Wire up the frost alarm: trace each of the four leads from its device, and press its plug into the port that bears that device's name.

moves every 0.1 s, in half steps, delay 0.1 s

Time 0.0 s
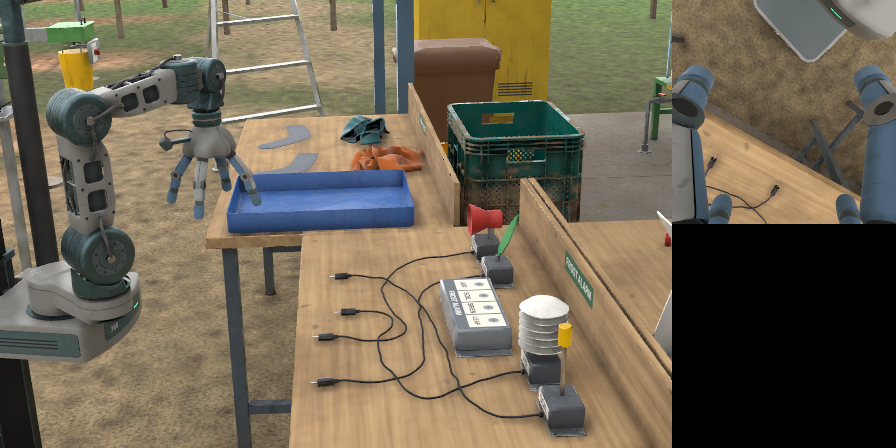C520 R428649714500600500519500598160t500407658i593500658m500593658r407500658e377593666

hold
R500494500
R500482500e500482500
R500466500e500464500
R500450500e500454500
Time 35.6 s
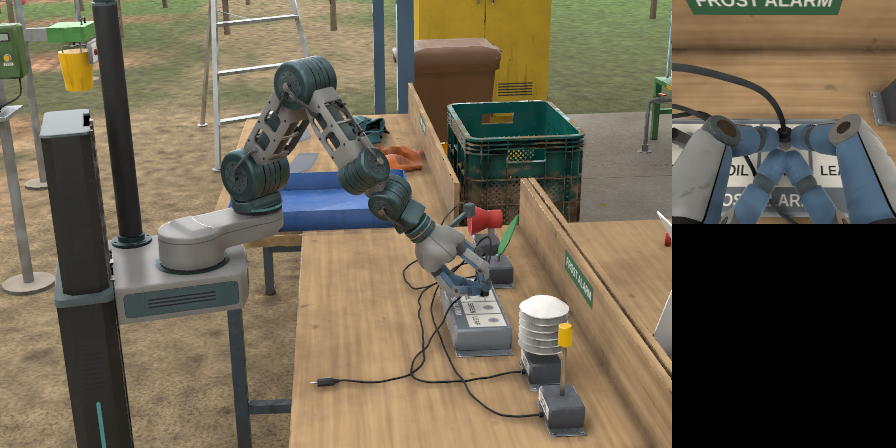C520 R563689677567575501449547428009t500482656i520500656m500510652r493500651e481588700

Rt500513494i477501487m500489493r510500493
Rt500507497i485501492m500496498r503500498
Ri484501492
R500502500i484501492
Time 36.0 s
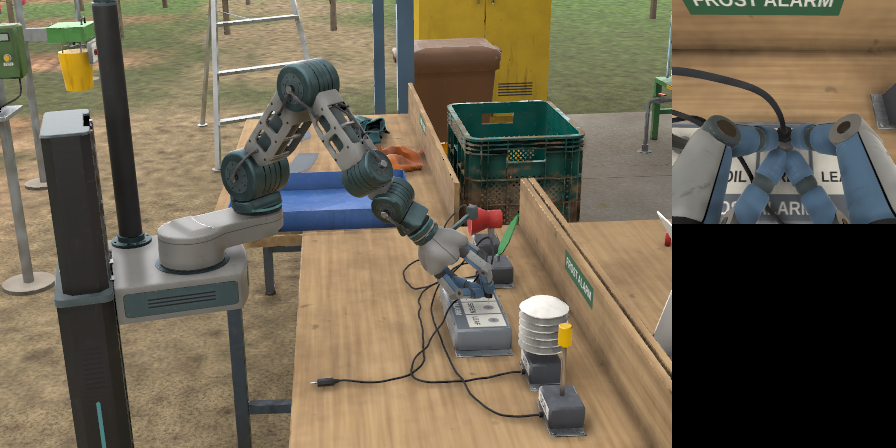C520 R565691677567574501449547428011t500481656i521500656m500511652r492500652e482588700

R498506500502500498500i484501492
R498510500504500496500
R498512498504500496500t500509496i484501492m500494497
R500512500
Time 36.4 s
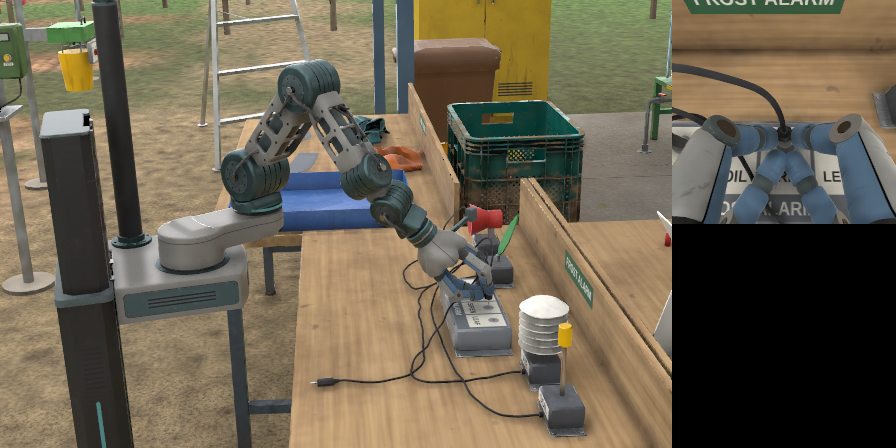C520 R565692677568573502449549429012t500481656i521500656m500512653r491500652e482589699

R500510500
R500508500
R500508500
R500508500
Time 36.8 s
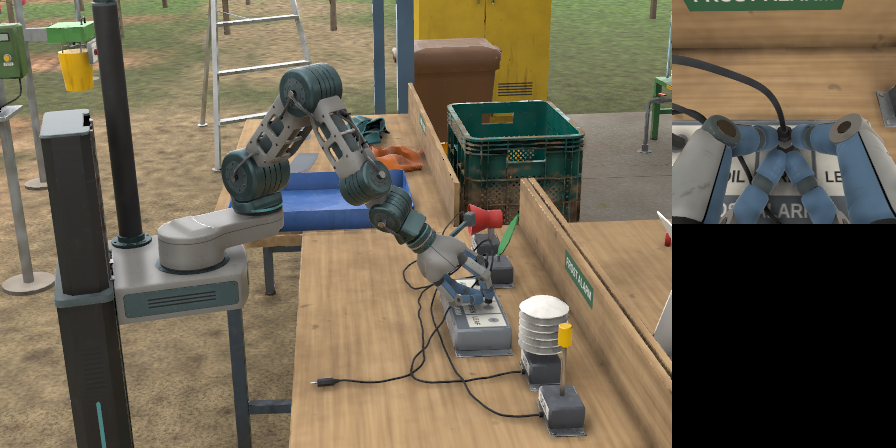C520 R565694677569573502450550429012t500481656i521500656m500512653r491500652e483590697

R500510500t500512494i481500490m500490495r509500495
R500510500t500515493i477500488m500487493r512500493
R500510500t500517491i474500485m500484490r515500490e500510502
R500510500t500519489i471500482m500481487r518500488
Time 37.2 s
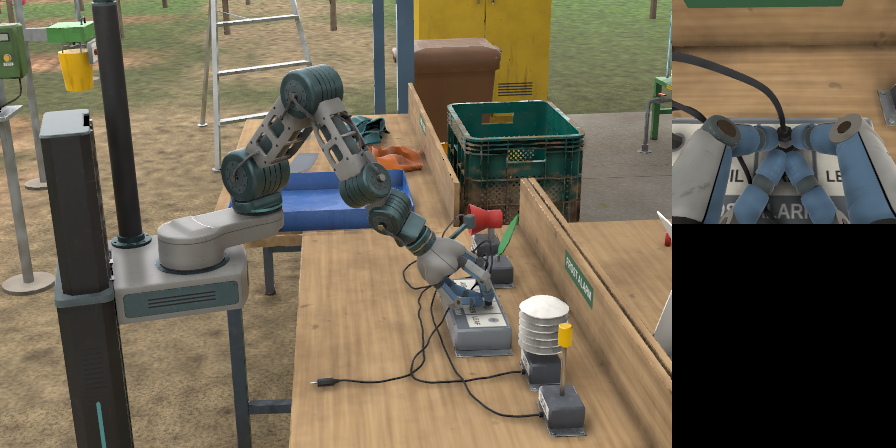C520 R565695677569572502450550429011t500481656i521500656m500511653r492500652e484591697

R498512500t500521488i468500480m500478485r520500486
R500514500t500522487i466500478m500477484r521500484
R500514500t500521488
R500516500
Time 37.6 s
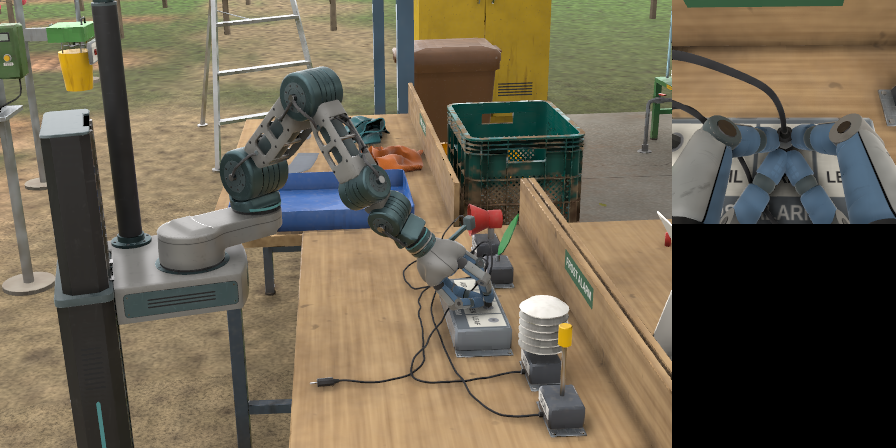C520 R565696677569572502451550429009t500483655i521500656m500510652r493500651e483592697

R500518500
R498518500
R500514500
R498516500
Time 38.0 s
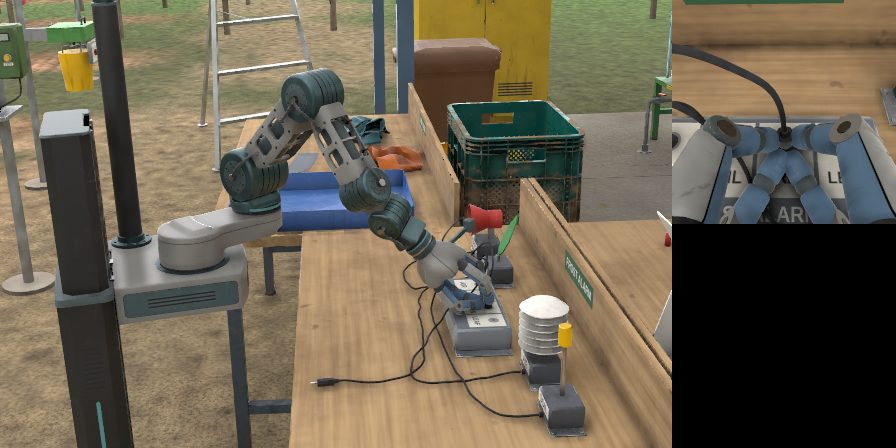C520 R565697677570572502451550429009t500483655i521500656m500510652r493500651e484593696

hold
hold
R498510500
R498504500
R498498500
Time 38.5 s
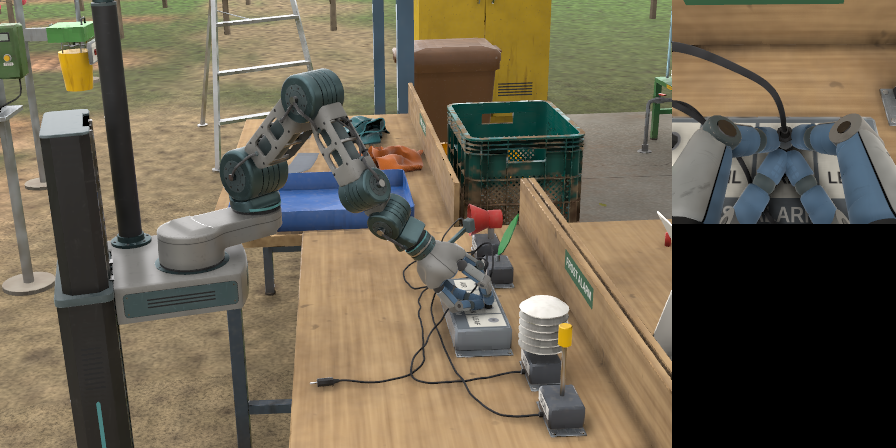C520 R565697677570572502451550429009t500483655i521500656m500510652r493500651e484593696

R498494500
hold
hold
hold
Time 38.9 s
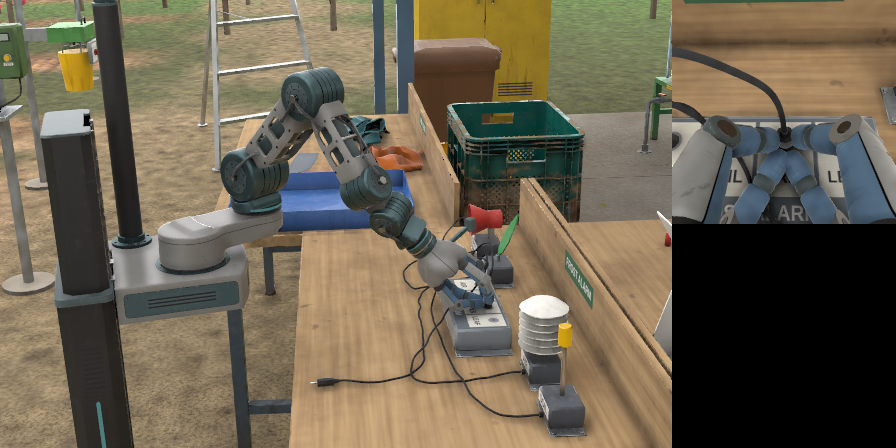C520 R565696677568573503450550429008t500483655i521500656m500510652r493500651e484592697

R500500500
hold
R498498500
hold
R500500500
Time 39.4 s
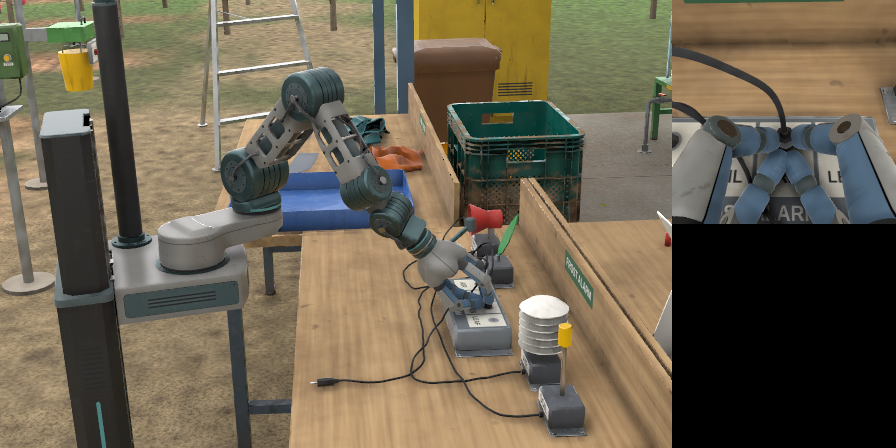C520 R565696677568573503450550429008t500483655i521500656m500510652r493500651e484592697

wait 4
R500498500t500517490i470500481m500482487r516500488
R498494500t500505496i485500492m500496497r501500498
Rt500493501i502500500m500513504r484500505
Rt500489502i508500501m500518505r479500506
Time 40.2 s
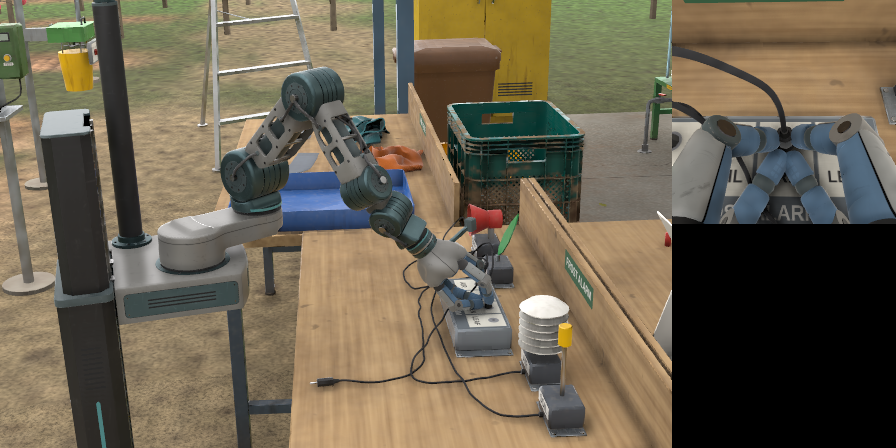C520 R565696677568573502450549429011t500482655i521500656m500511653r492500652e484592697

Rt500489502i508500501
Rt500491502i508500501m500513504r488500503
Rt500498501i503500501m500511503r491500503
Rt500501500m500511503r491500503
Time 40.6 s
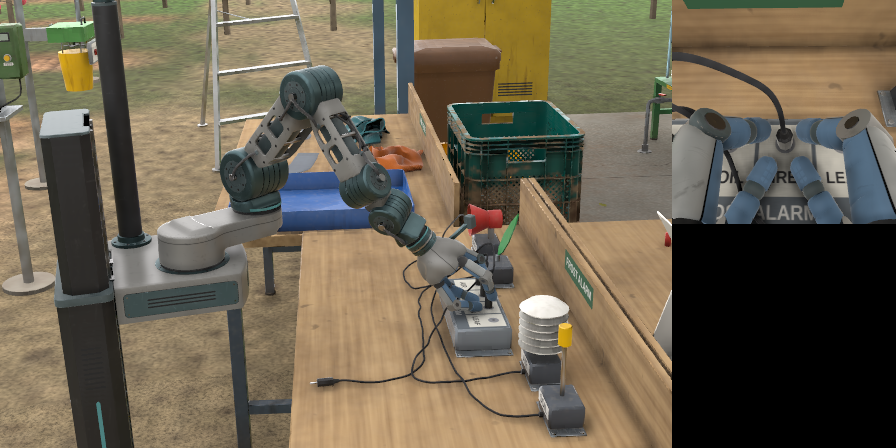C520 R565695677569572502450550429034t500470658i529500658m500522655r477500655e483592697

R498506500i499500500m500512504r490500503
R496504500m500513504r489500503
R494500500m500513504r489500503
R488498501m500513504r490500503
R478494499r492500503
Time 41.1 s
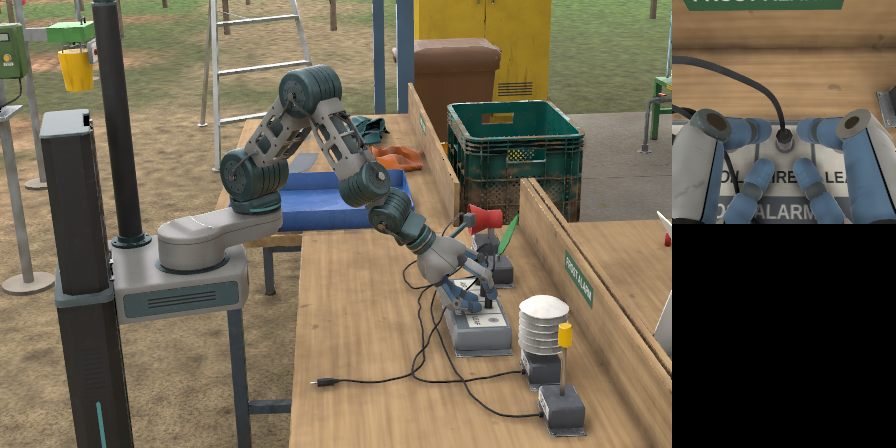C520 R565694677569572502450550429037t500471658i529500658m500527657r472500657e483591698

R464488496
R439478481501500512500r497500501
R414466462499498526500m500499500r504500499
R400462446496496540500m500493498r506500498
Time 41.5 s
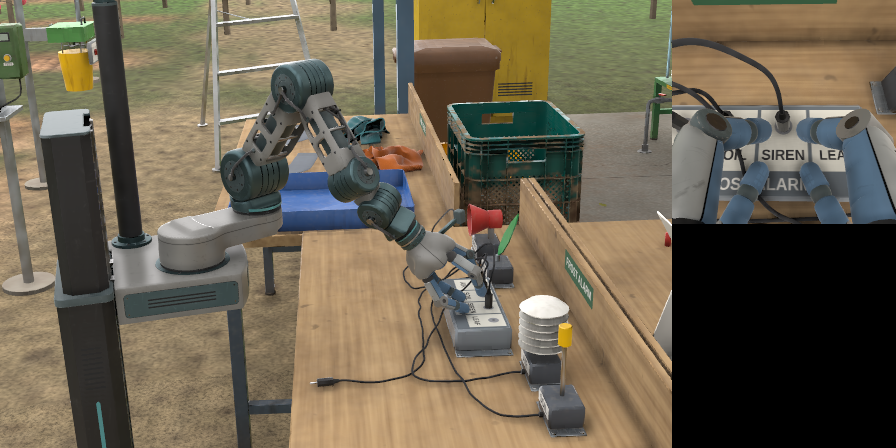C520 R557691676567574502449548429047t500471658i529500658m500537660r465500660e477587699

R397466438496496548500m500492498r506500498
R401470432496496552500
R403476428496496554500m500496499
R405480428496496554500
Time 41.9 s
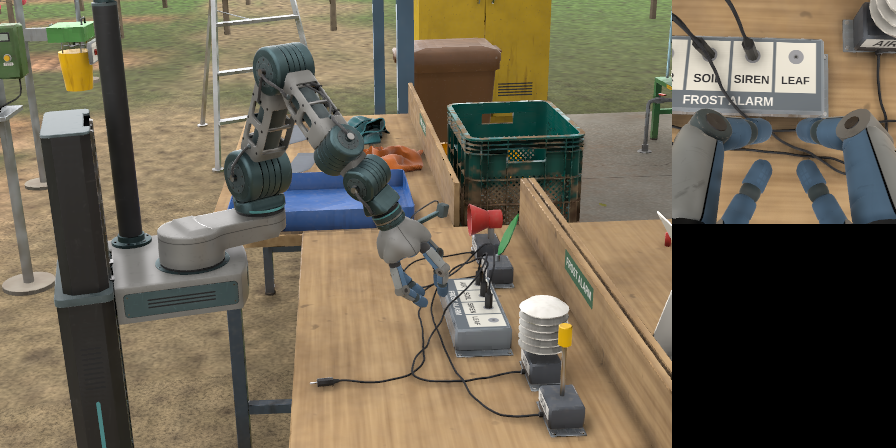C520 R536684663541591501439528426040t500471658i529500658m500530658r470500658e470580702

R409484428496496554500
R411490426494496556500
R415496428494496556500
R419504431496498554500
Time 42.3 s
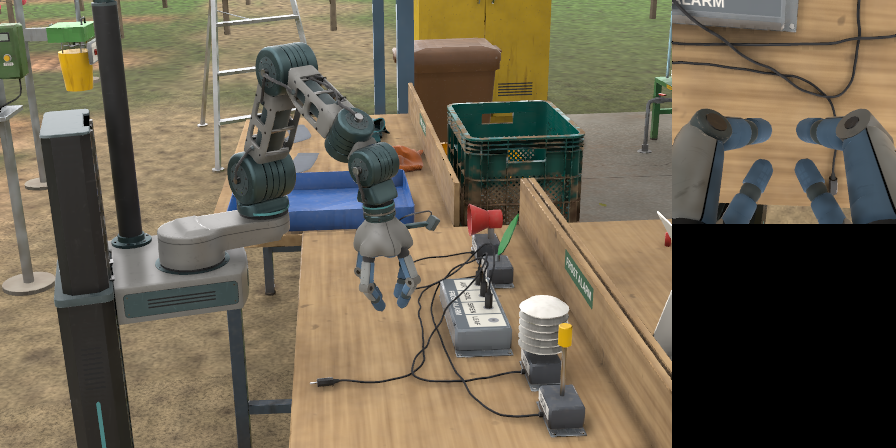C520 R515681648504600499435502424038t500471657i529500658m500529658r471500657e473580697

R423510433496498554500
R427522435494496554500
R431534439494496556500
R442546450494496552500
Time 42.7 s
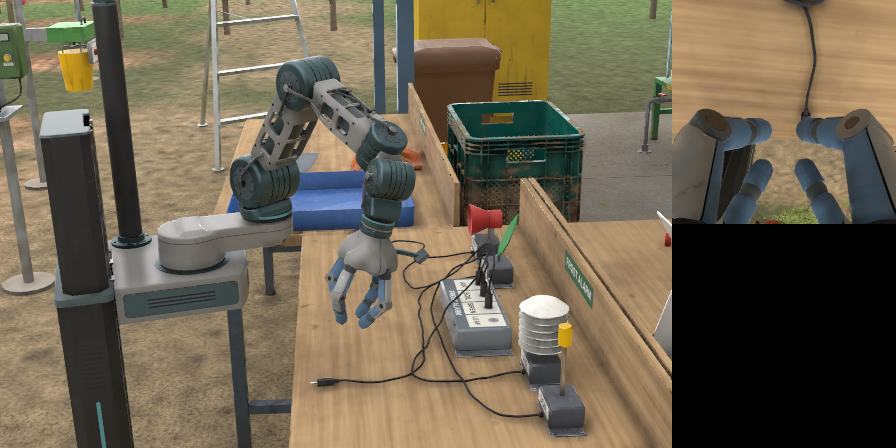C520 R498683633467594496441476423038t500471657i529500658m500528658r471500657e484586686

R456556462494496544500
R471554475495496530500
R485546487499498516500
R494530496
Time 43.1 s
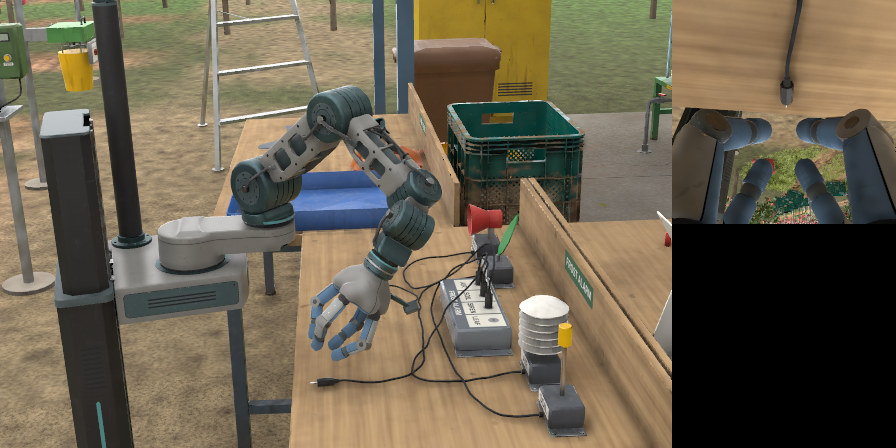C520 R487693625441580492453458422038t500471657i529500658m500528658r471500657e498599673

R498514500
hold
R500500500
hold
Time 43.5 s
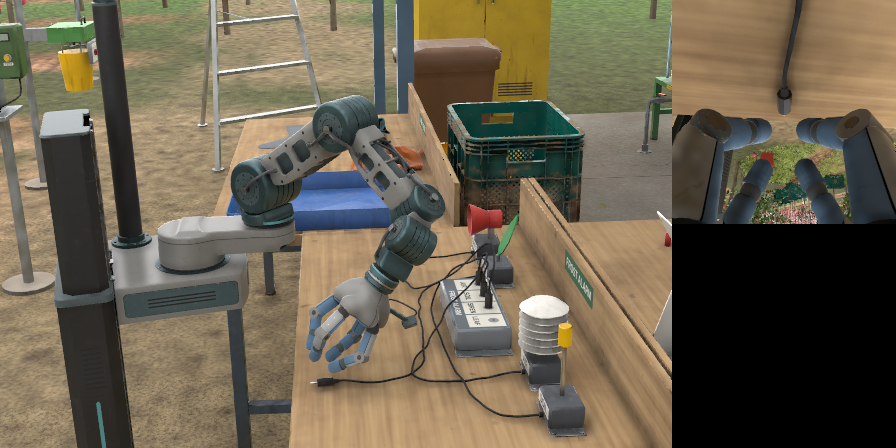C520 R487697624439579492455457422038t500471657i529500658m500528658r471500657e499602672

R500510500498500506500
R502528502497500516500
R506538502495502522500
R504538502495502522500
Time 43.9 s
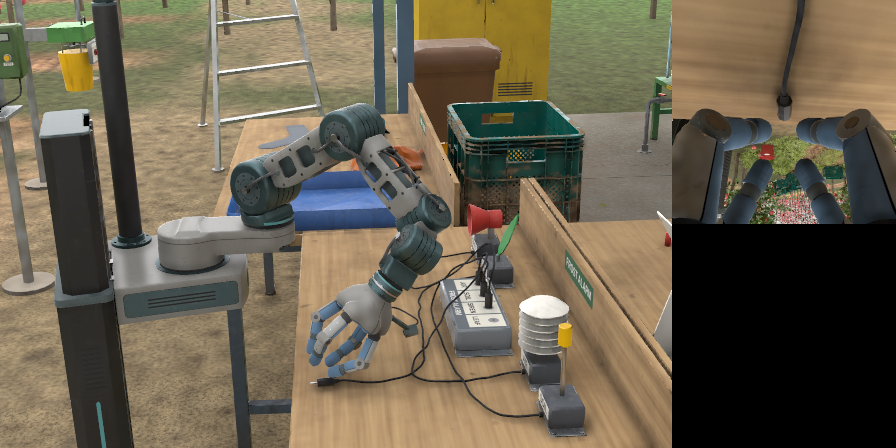C520 R487700624433574491458452423038t500471657i529500658m500528658r471500657e503606671

R502530500497500516500
R500520500t500501500i498500500m500498500r501500500
R500512500t500511500i489500500m500489500r511500500
R500508500t500503499i495500498m500495498r505500498
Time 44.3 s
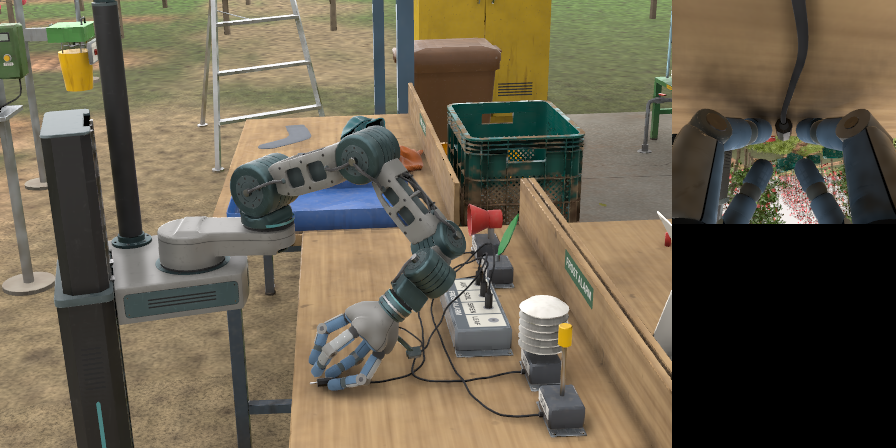C520 R487706624426567490462447424037t500472657i528500658m500528658r471500657e509616668

R500508500t500505500i495500500m500495500r505500500
R500506500m500496500r505500500
R500506500t500499501i501500501r503500501
R500506500t500498500r504500500
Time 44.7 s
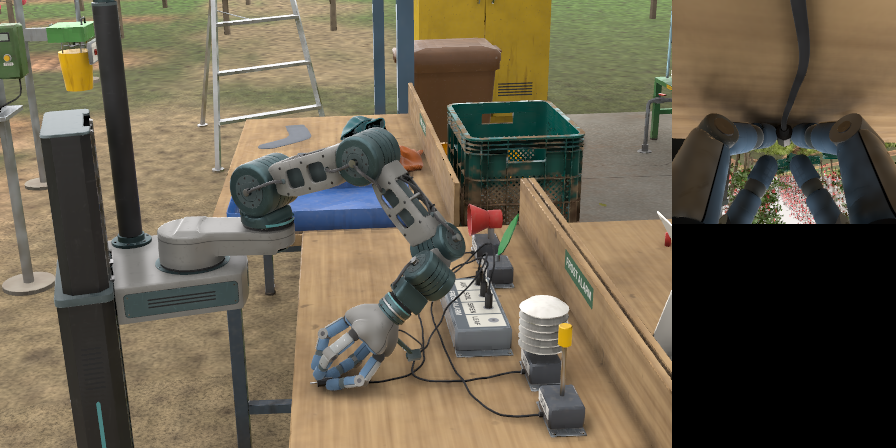C520 R487707625427567490462447424023t500478657i522500657m500520658r479500657e510617668

Rt500502499i497500498m500497498r502500498
R500506500t500505498i492500497m500494496r506500496
Rt500508497i488500495m500490494r510500495
Rr508500496
hold
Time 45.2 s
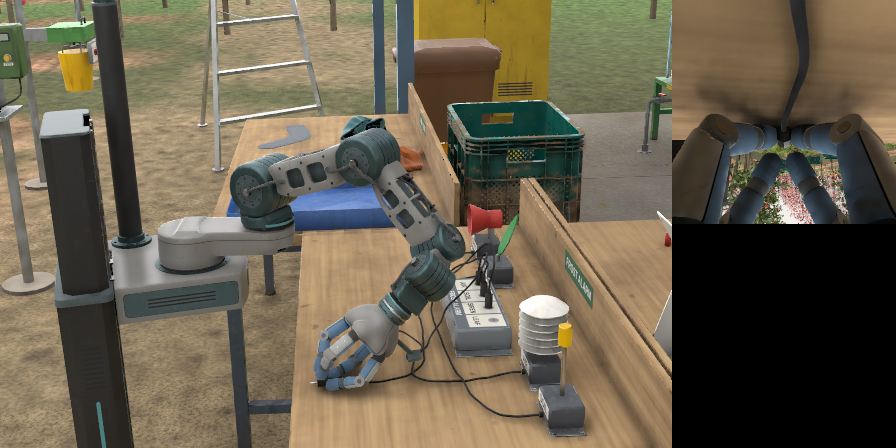C520 R487707625427567490462447424015t500480656i521500656m500514654r485500654e510617668

R500490500t500513494i480500489m500488493r512500493
R502472502t500520489i469500481m500478485r522500485
R516442509502500490500t500519490i471500482m500481487r519500487
R533420523503502472500t500513494i479500489m500490494r510500494
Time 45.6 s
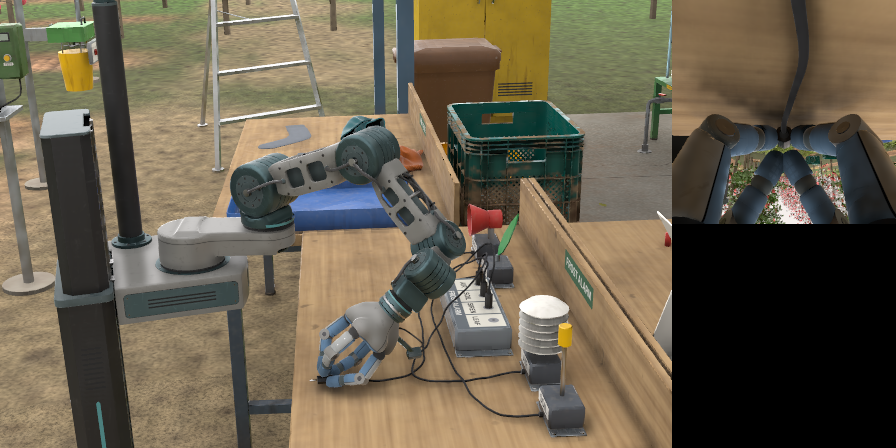C520 R487705625427567490462447424009t500481656i520500656m500509652r490500652e509616668

R547416532504504458500t500509496i484500492m500494497r506500497
R558430538504504452500t500512494i480500489m500491494r509500494
R564450537504502450500t500515493i476500487m500487492r513500492e431436567
R568462541504502450500t500513493i479500488m500489493r511500493
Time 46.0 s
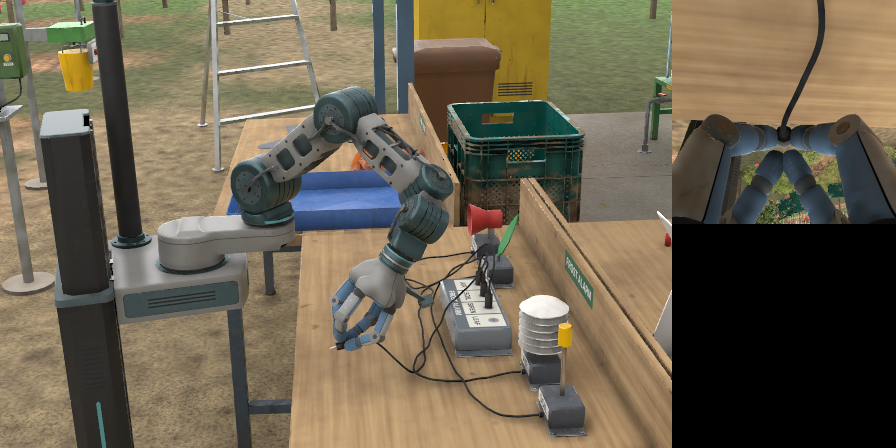C520 R495691630443582492450458424010t500480656i520500656m500509652r490500653e498597679

R570468541504504448500t500515493i476500487m500487492r513500492
R572476541506504448500t500517491i473500484m500484489r516500489
R574482541506502448500t500519490i470500481m500481487r519500487
R576488543506502446500t500521488i467500478m500478484r522500484
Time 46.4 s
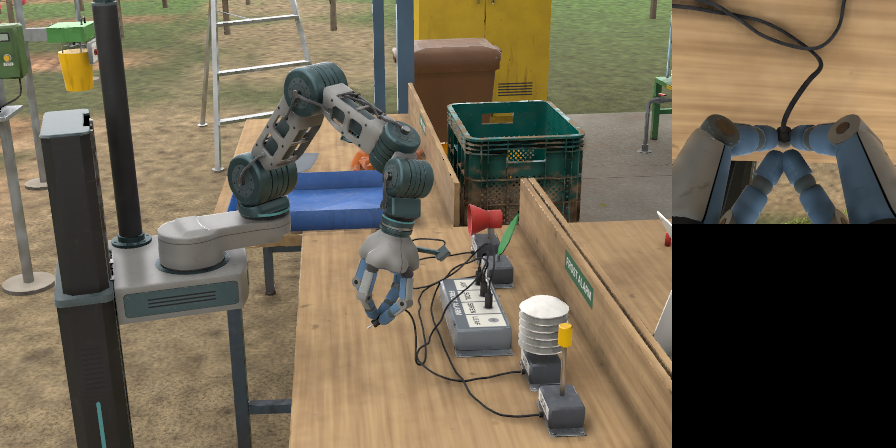C520 R513683639481598496437484424009t500481656i520500656m500508652r490500652e484588691

R578494543506504446500
R580498545506504446500
R584504544506502446500
R586508544506504446500
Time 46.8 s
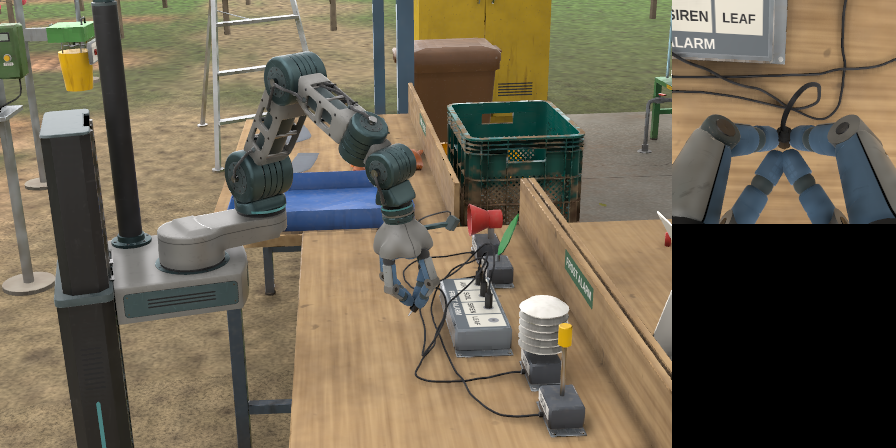C520 R528681647513599498434507425008t500481656i519500656m500508652r490500652e475584697

R588514542506504446500
R590522540506504446500
R588530536504502454500
R581534526502502464500
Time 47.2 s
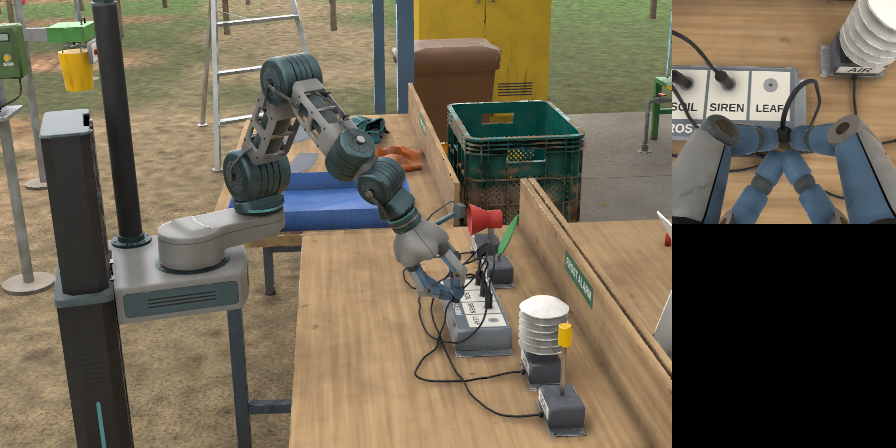C520 R549683658553585501442537427008t500481656i519500656m500508651r490500652e474585696

R567534519501500478500
R546530510
R526520503500500496500
R510510500t500518490i471500482m500483488r518500488
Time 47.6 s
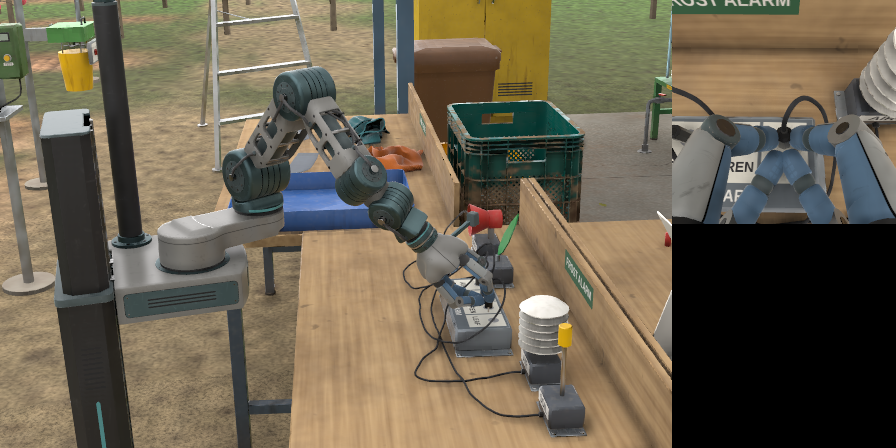C520 R563689662566575502449547428008t500481656i519500656m500508651r490500652e481592692

R502502500t500512494i479500488m500490494r511500494
Rt500508497i485500493m500497498r504500498
hold
R500504500500500498500r505500497
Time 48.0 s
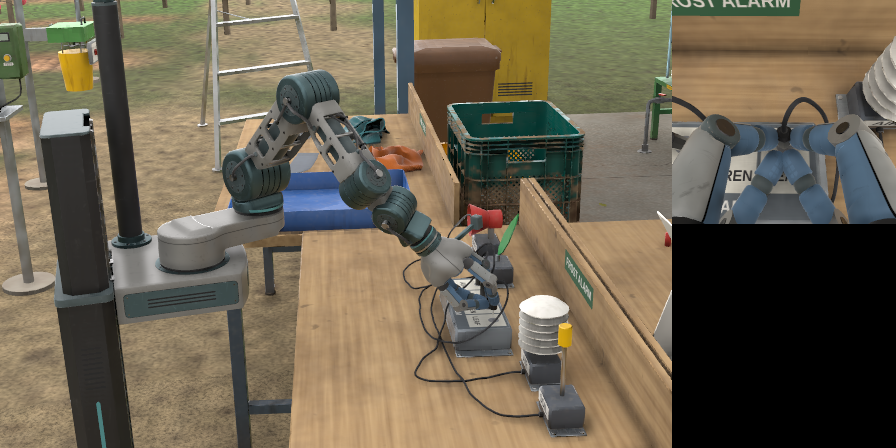C520 R565690662567574502449548428009t500481656i520500656m500509652r489500653e482593692

R500510498498500494500t500509496m500495497
R500514498
R500512500
R500512500
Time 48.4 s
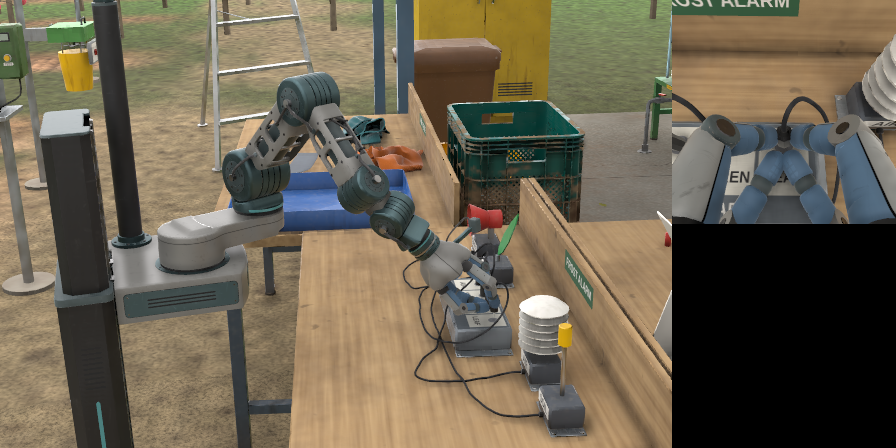C520 R565692662569572501450548428010t500480657i520500657m500509652r489500653e482594691

R500510500
R500508500
R500508500
R500508500
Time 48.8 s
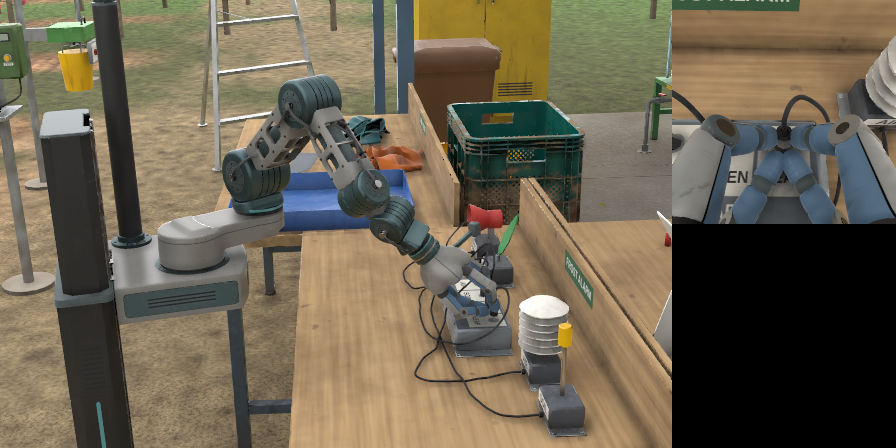C520 R565694662569572501450548428010t500480657i520500657m500509652r489500653e483595690

R500510500t500511494i481500489m500491495r509500494
R500512500t500514493i477500487m500488493r513500492
R500512500t500516491i474500484m500485490r516500490
R500510500t500518490i471500482m500482488r518500488
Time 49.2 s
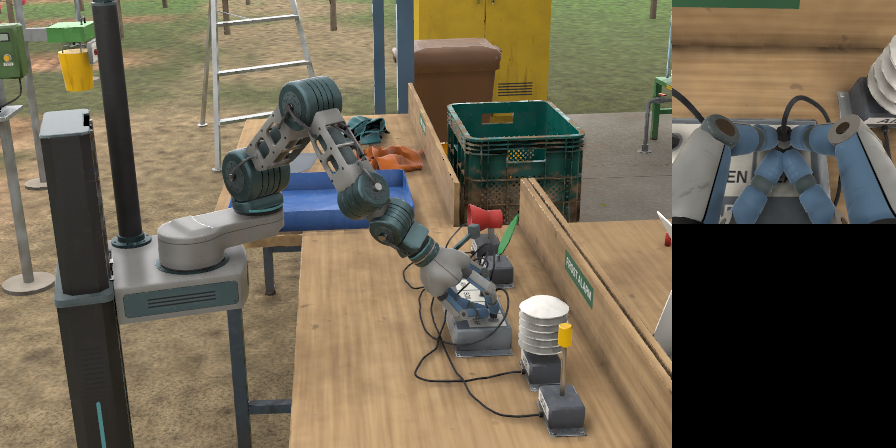C520 R565695662569572501451548428010t500480656i520500656m500509652r489500653e483596689

R498512500t500520488i468500479m500480485r521500485
R500512500t500520488i467500478m500479484r522500484
R500514500t500520489
R500516502
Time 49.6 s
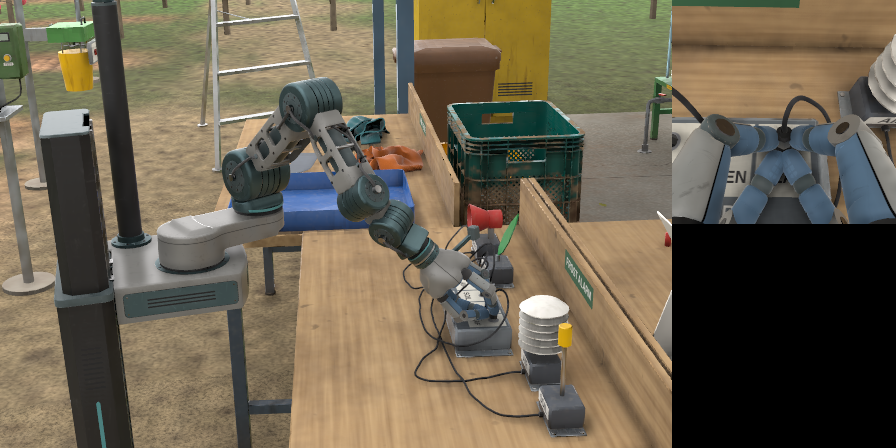C520 R565696662570572501451549428007t500481655i519500656m500508651r490500652e483596689

R498518502
R498518502
R500520500e502516502
Re500512504
